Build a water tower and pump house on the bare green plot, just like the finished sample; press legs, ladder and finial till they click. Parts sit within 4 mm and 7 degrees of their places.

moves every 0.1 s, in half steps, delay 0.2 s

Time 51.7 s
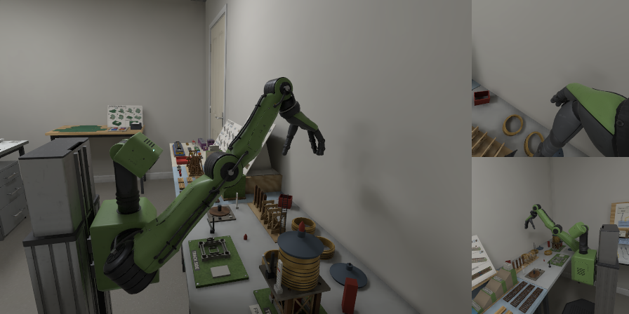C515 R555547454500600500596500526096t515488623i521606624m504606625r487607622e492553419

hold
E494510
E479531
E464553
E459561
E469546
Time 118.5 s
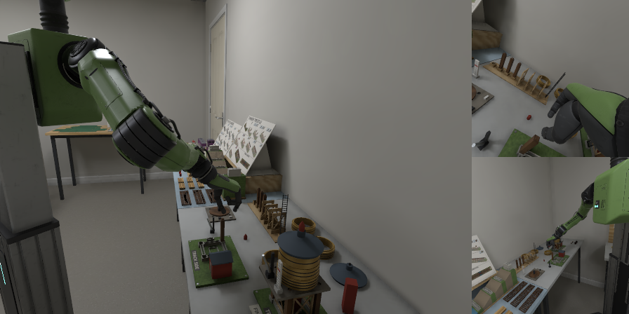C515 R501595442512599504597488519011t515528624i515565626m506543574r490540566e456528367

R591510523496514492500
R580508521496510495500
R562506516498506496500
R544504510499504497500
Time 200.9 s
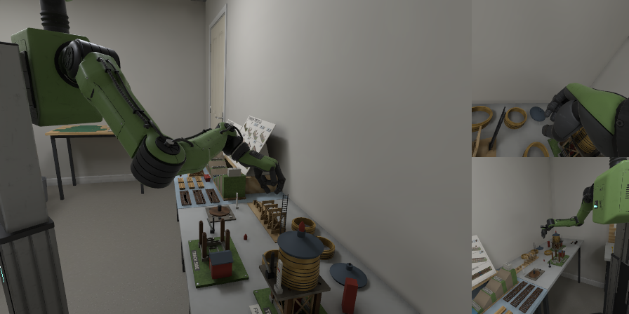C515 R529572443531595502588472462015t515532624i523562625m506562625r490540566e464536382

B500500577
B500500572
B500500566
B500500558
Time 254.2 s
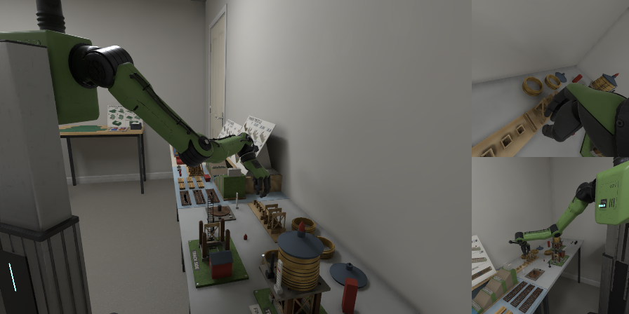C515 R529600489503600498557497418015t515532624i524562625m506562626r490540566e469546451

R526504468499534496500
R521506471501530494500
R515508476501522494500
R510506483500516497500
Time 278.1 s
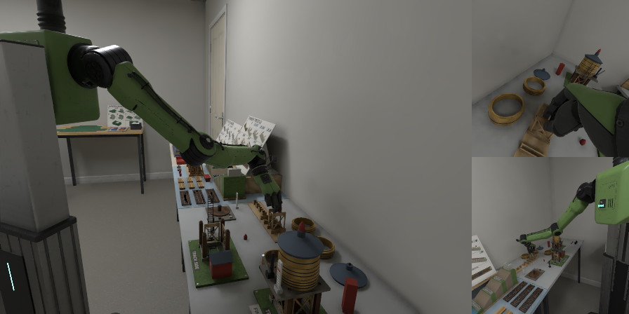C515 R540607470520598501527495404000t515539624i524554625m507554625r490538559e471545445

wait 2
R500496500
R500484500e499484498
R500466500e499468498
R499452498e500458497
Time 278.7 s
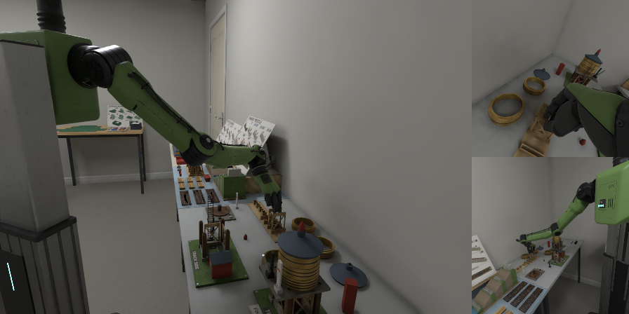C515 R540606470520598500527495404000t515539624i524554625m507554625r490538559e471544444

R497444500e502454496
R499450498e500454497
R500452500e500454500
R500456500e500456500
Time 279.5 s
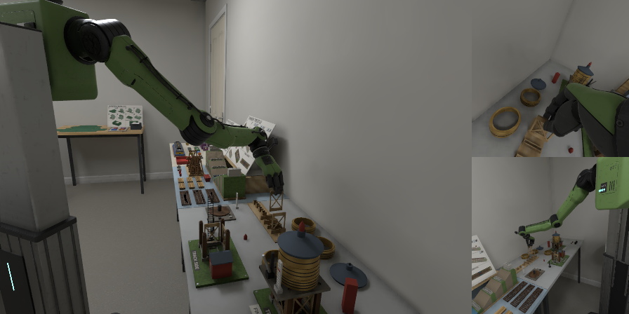C515 R540588470521598500527495404000t515539624i524554625m507554625r490538559e471526444

hold
hold
hold
R489492496497498497500
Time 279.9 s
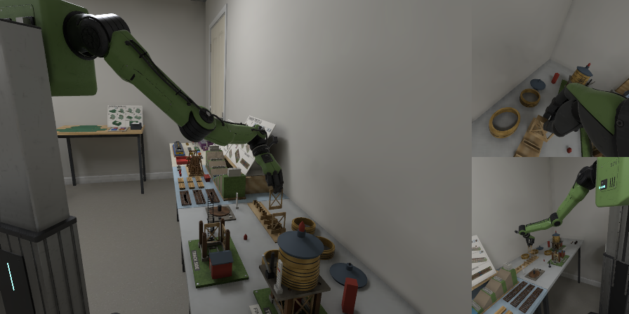C515 R540588470520598500527495404000t515539624i524554625m507554625r490538559e471526444

R478486489495496494500
R468482480494496492500
R463480474492496491500
R466484474494496492500
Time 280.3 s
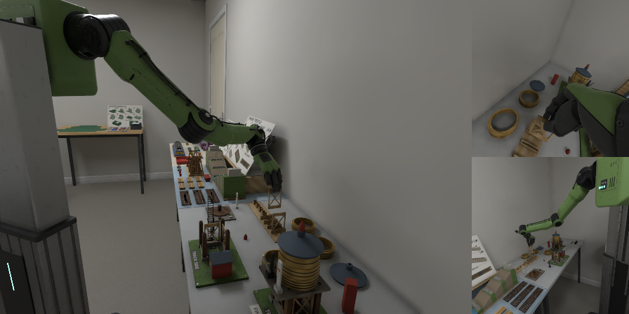C515 R537586469523597499529492405000t515539624i524554625m507554625r490538559e469527438

R475488476493496495500
R487494487
R496498495
hold
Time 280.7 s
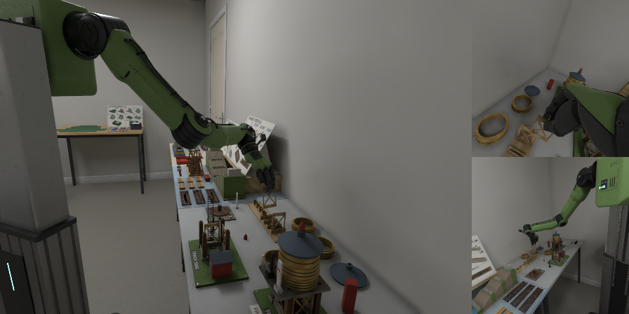C515 R531582463528596495531486406000t515539624i524554625m507554625r490538559e468528430

R500500500
B500500499
B500500489
B500500471
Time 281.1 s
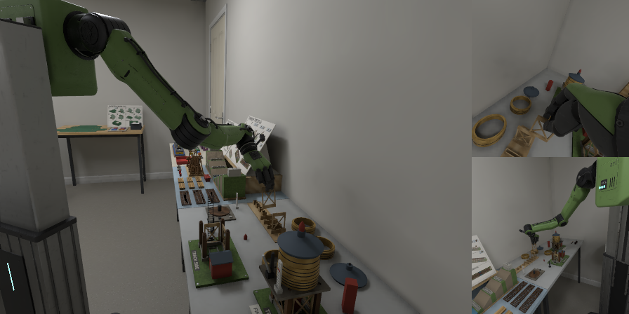C515 R531582463528596494531485406000t515539624i524554625m507554625r490538559e468528430

R500500497 B500500454
B500500448
B500500453
B500500468
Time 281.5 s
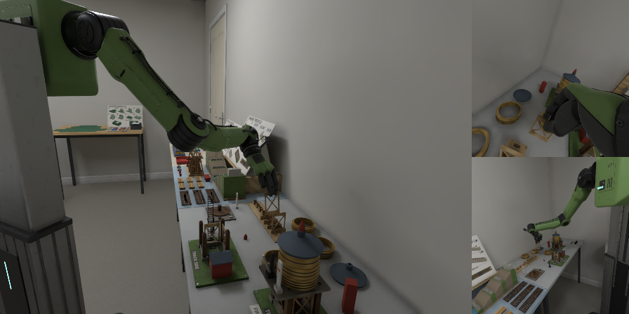C515 R533582444527596491520485403000t515539624i524554625m507554625r490538559e467528418

hold
R498498506
hold
hold
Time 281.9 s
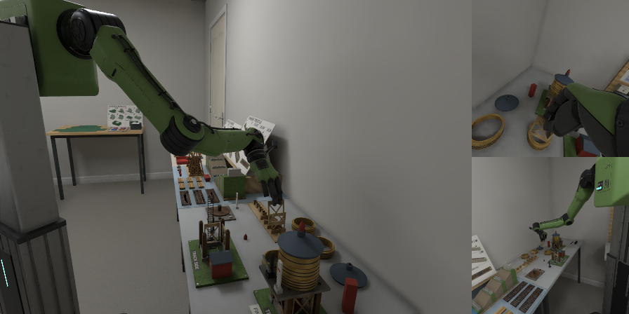C515 R533582434527596490514486402000t515539624i524554625m507554625r490538559e465528412

hold
hold
hold
hold
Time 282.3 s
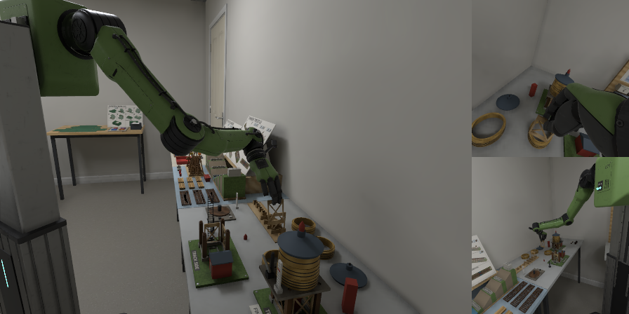C515 R533582435527596490515486402000t515539624i524554625m507554625r490538559e465528413

R478504492497498497500
R455510479495496496500
R430514468495494493500
R413514460495494493500
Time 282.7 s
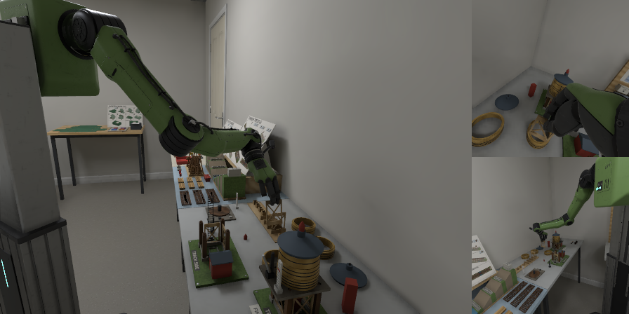C515 R529583433528595489516484403000t515539624i524554625m507554625r490538559e463529408

R403518453497492495500
R401518452498492499500
R405514460502494501500
R414510471503496503500
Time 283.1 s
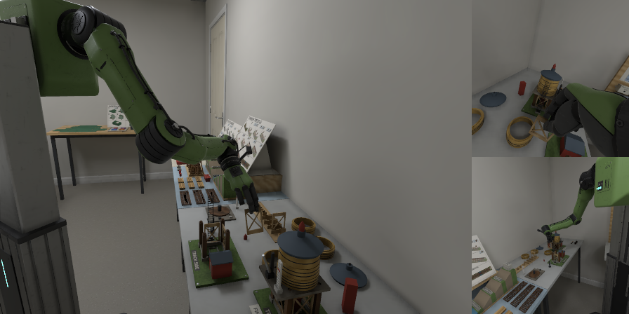C515 R507587422533594489521481404000t515539624i524554625m507554625r490538559e454528391

R429516481503498505500
R445524490505498507500
R460538492505498510500
R468548491505496512500
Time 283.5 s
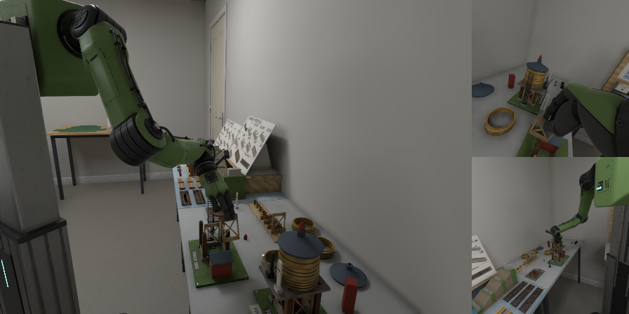C515 R494590418530595492524485404000t515539624i524554625m507554625r490538559e446527383

R475548489504496511500
R482538490503496508500
R491524495
R496508499500500503500
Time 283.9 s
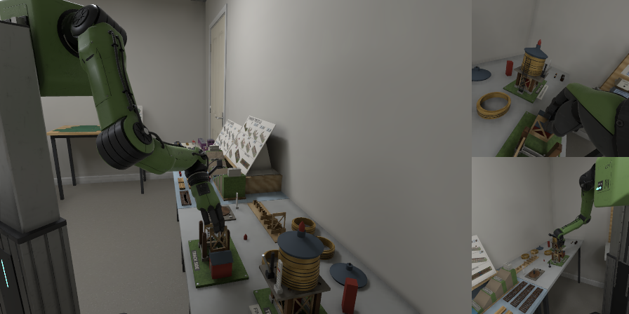C515 R488600416523597496527490404000t515539624i524554625m507554625r490538559e441529381

hold
hold
R502500501
hold
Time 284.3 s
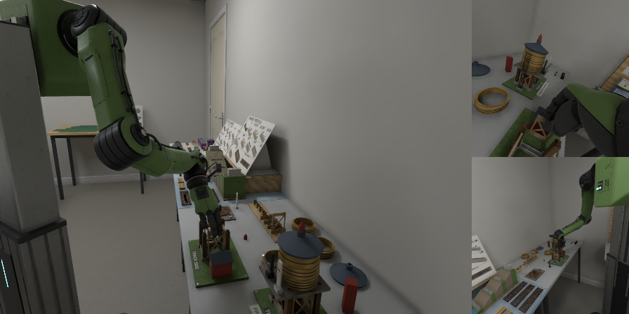C515 R488600416522597496527490404000t515539624i524554625m507554625r490538559e440529381

R499500507
R498500517503500503500
R498502524
R498504524504502501500
R496508517504502501500
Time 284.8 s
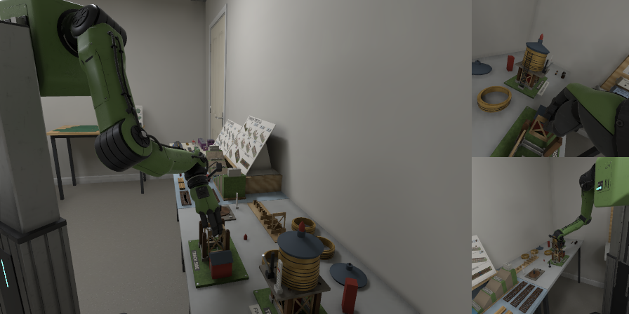C515 R488601419521598497527492404000t515539624i524554625m507554625r490538559e440531383

R499512507
R500514500502500501500
R500514500
R500512500500500503500
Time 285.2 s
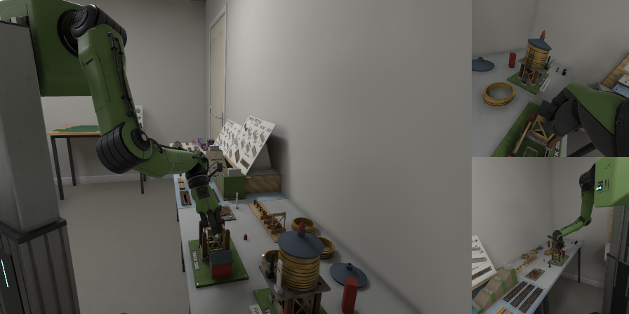C515 R487603421520598500526494404000t515539624i524554625m507554625r490538559e439532385

R500510500
R500508500
hold
hold
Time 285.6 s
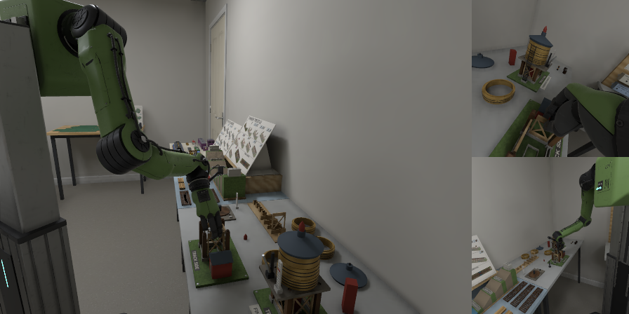C515 R487605421518598500526495404000t515539624i524554625m507554625r490538559e439533386

hold
hold
hold
R502498501
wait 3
R500504500500502500500
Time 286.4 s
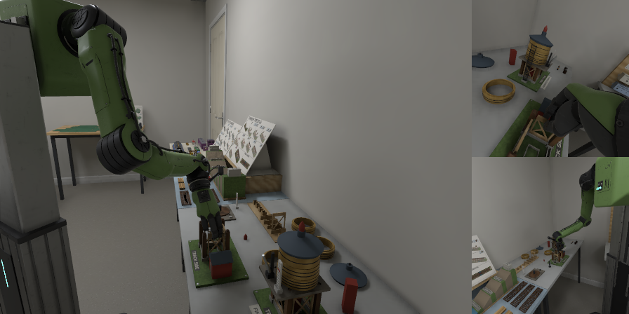C515 R488605421519598500526495404000t515539624i524554625m507554625r490538559e439533386

R500510500
R500510500502500501500
R500508500
hold
R500504500
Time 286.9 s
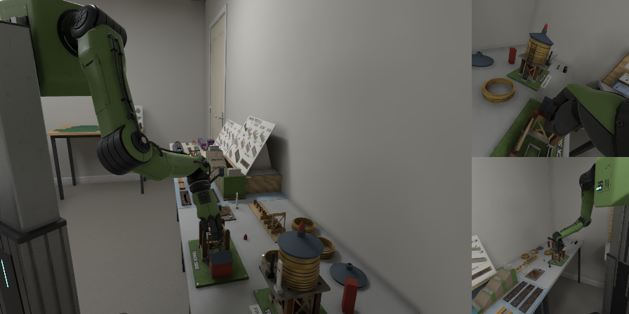C515 R488607421518598500526495404000t515539624i524554625m507554625r490538559e439534387

hold
hold
Rt501507498i499496499m500497499
Rt500503499i500499499m500499499
Rt500499500i500501500m500501500
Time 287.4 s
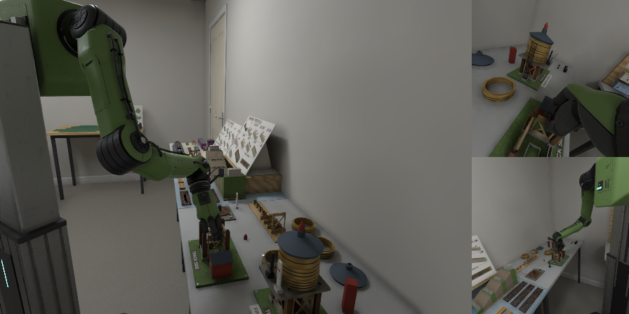C515 R487607421518598500526495404000t515539624i524554626m507554625r490538559e438534387

Rt500498500i500502500m500502500
Rt500497500i500503500m500503500
Rt500496500i500504500m500504500
Rt500496500i500505500m500505500r500501503
Rt500497500r500501504
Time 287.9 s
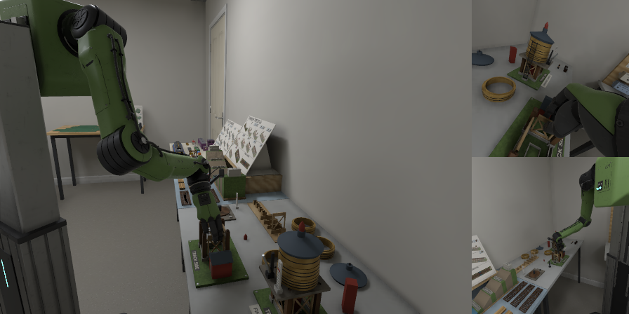C515 R488607421518598500526495404006t515536625i524557625m507557625r490538559e438534387

Rr500502506
Rm499501500
hold
Rr500501501
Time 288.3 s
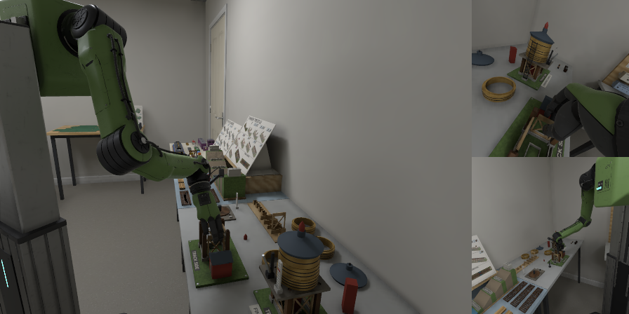C515 R488607421518598500526495404013t515533625i524561625m507561625r490539564e438534387

R500496500
R500486500498500499500
R499474502498500496500
R499466502497500495500
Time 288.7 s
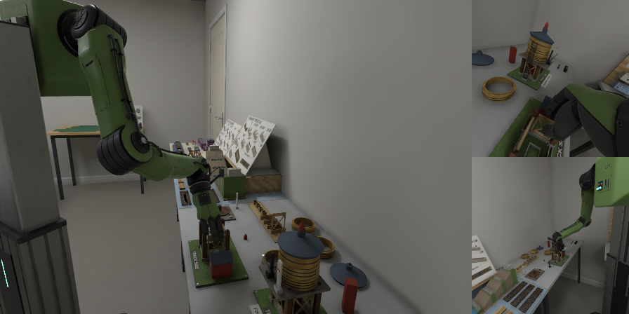C515 R488607421518598500526495404014t515533625i524561625m506562625r490540566e439533386

R502464501495498496500
R509468502495498496500
R520474507497500495500
R542476518497500495500
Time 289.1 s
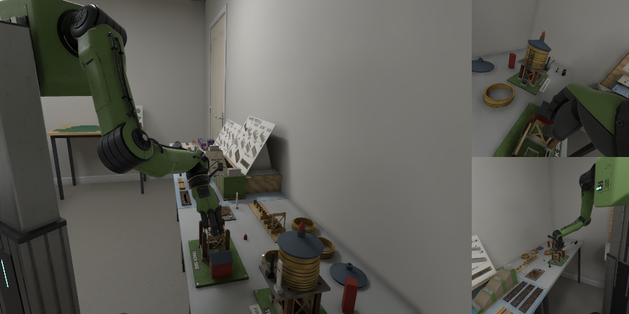C515 R488600421521598498527492404014t515533625i524561625m506562625r490540566e441531385

R563478525497502495500
R582476534497504492500
R596474538497504495500
R602472541497506497500
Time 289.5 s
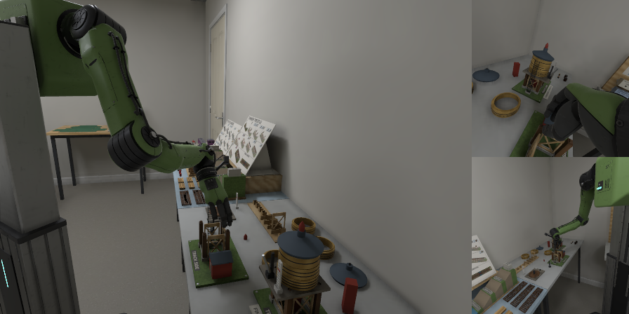C515 R498595425525597495525489404014t515533625i524561625m506562625r490540566e448532391

R604472539498508499500
R603472536500508500500
R603472534503508503500
R596472530505508504500
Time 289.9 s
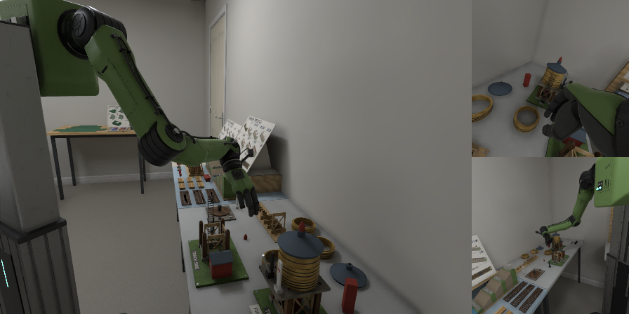C515 R520589434526596492520487403014t515533625i524561625m506562625r490540566e460531407

R586472526506508505500
R567476521507506504500
R544484514506504502500
R522492505
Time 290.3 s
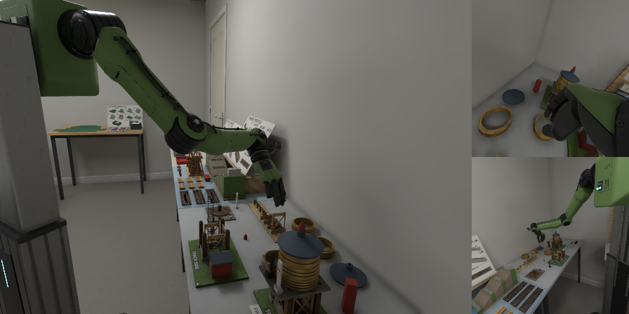C515 R540584440522597495515491401014t515533625i524561625m506562625r490540566e470526422

hold
hold
hold
B500500505
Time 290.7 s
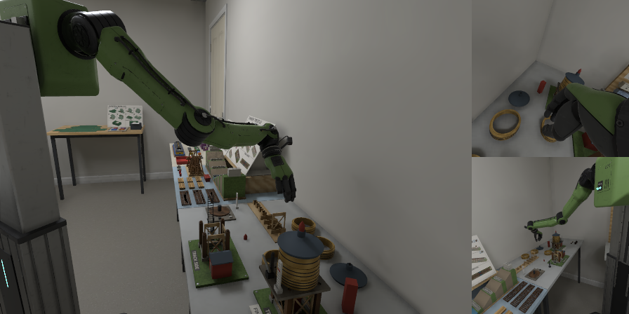C515 R544582441521598496514494401014t515533625i524561625m506562625r490540566e471525425

B500500519
R499500504 B500500535
R497498506500500500500 B500500542
B500500534
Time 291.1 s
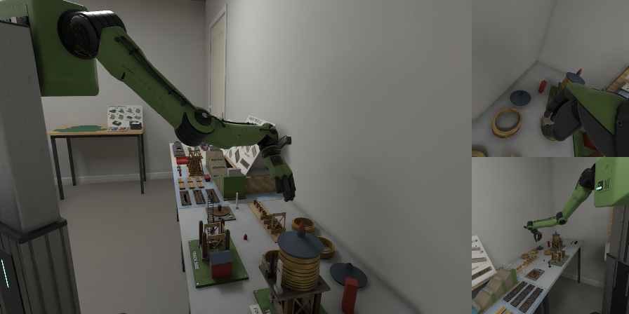C515 R544582447521598497517494402014t515533625i524561625m506562625r490540566e472525430

B500500517
R500500494
hold
hold
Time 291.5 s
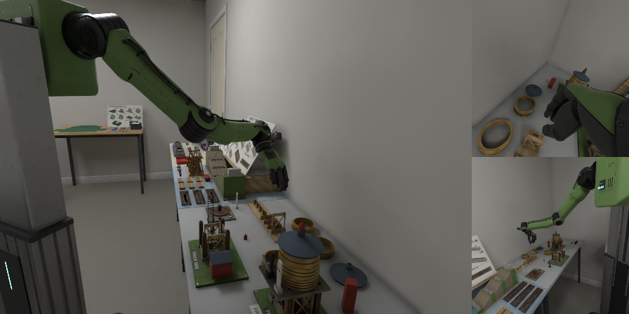C515 R542582463522598499525493403014t515533625i524561625m506562625r490540566e472525437

hold
R500500503
hold
hold
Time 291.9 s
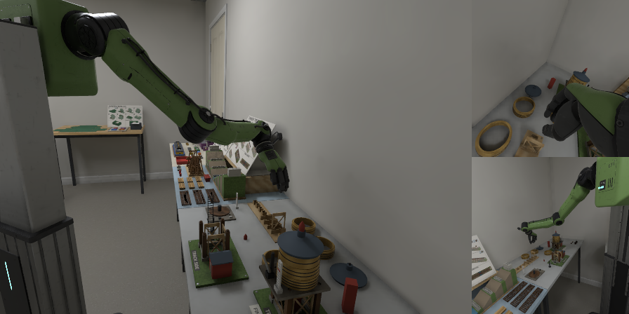C515 R542582462522598499525493403014t515533625i524561625m506562625r490540566e472525437

Rt500499500i500501500
hold
hold
hold
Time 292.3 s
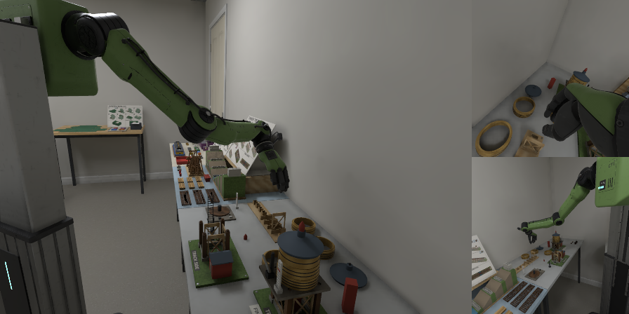C515 R542582461521598499525494403015t515532625i524562625m506562625r490540566e472525437

R500504500
R500516500e500516503
R500534500e500534503
R499548501e500544503
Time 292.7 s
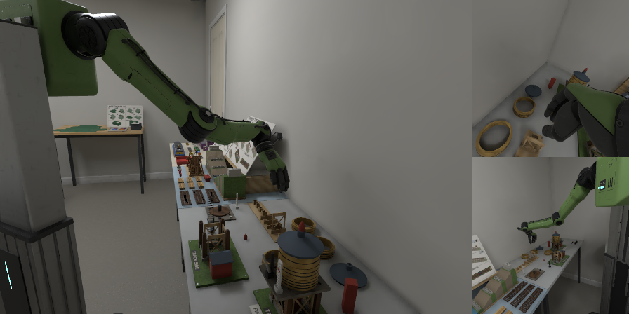C515 R542584461522598499525494403015t515532625i524562625m506562625r490540566e472526437

R499556501e498546504
R500550500e500546503
R500546500e500544503
R500544500e501544501
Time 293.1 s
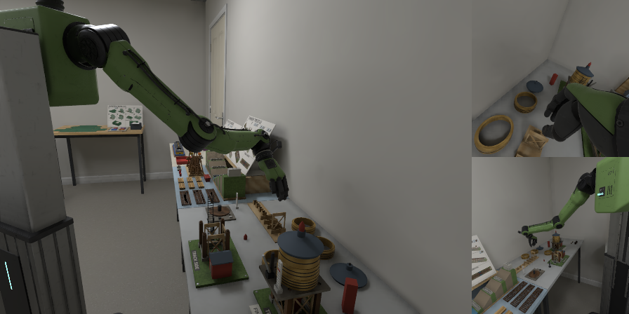C515 R542593462521598499525494403015t515532625i524562625m506562625r490540566e471536437

R499538501e501544501
R499522501e503532500
R500506500
hold
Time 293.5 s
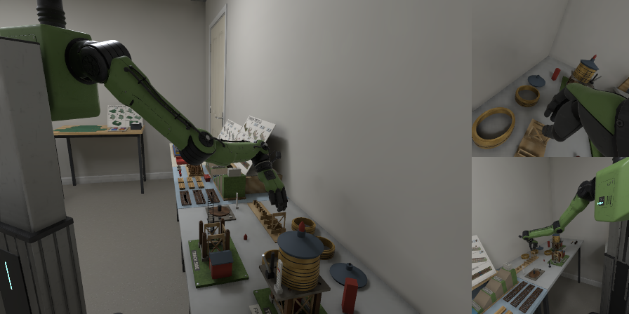C515 R542602462521598499525494403015t515532625i524562625m506562625r490540566e472545437

hold
hold
hold
R500504503501502499500
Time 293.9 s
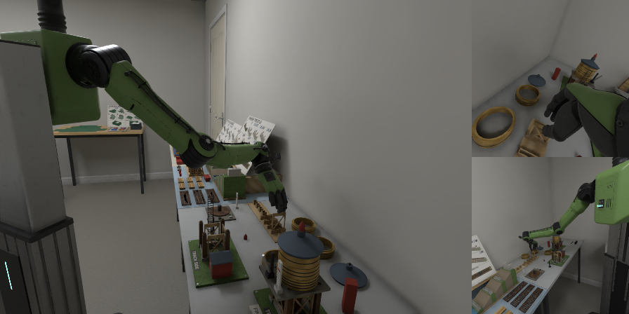C515 R542602461522598499525494403015t515532625i524562625m506562625r490540566e472545437

R500508503503502497500
R499512501503502497500
R499518499
R500522500501500501500
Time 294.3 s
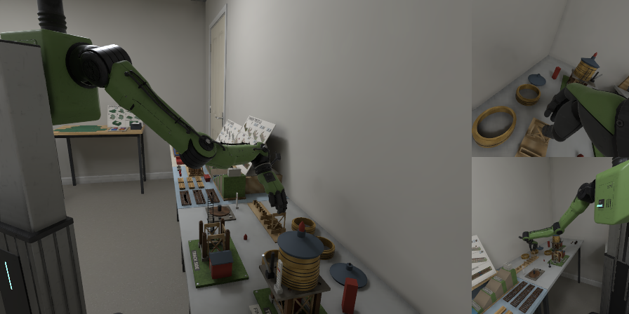C515 R542603462523597500524495403015t515532625i524562625m506562625r490540566e471545437

R501520501503500503500
R500512500
hold
hold
